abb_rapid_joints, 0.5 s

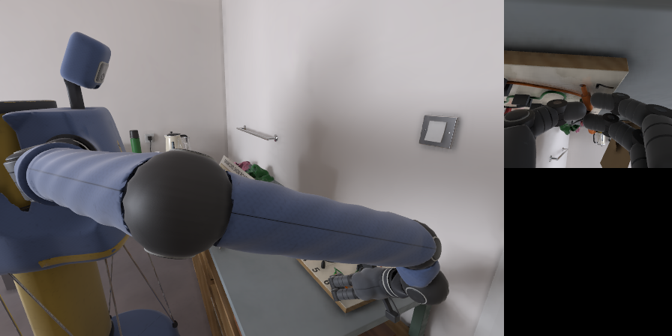R joints 103 47 -127 71 -48 65 -67, 849 -365 42, -19 74 -64, -97 -25 0, 0, tips 0 -14 159, 15 12 160, -15 4 159. Torso joints 562. Base. Camera 519 -889 566, 13 95 -29, 99 -14 -1
MoveAbsJ [103.1,47.4,-127.2,71.2,-47.9,64.9,-66.7], vmax, fine, tool0;
g_MoveTo 0.0;
Set_thumb [0.0,-14.0,158.8];
Set_index [15.2,12.4,160.5];
Set_middle [-15.2,4.0,159.3];
Set_torso [562.1];
Set_base [0.0,0.0,0.0];

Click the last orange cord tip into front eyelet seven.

MoveAbsJ [103.0,47.3,-127.4,70.9,-47.8,65.1,-66.8], vmax, fine, tool0;
Set_thumb [0.0,-11.7,157.5];
Set_index [15.2,9.4,159.2];
Set_middle [-15.2,3.8,159.3];
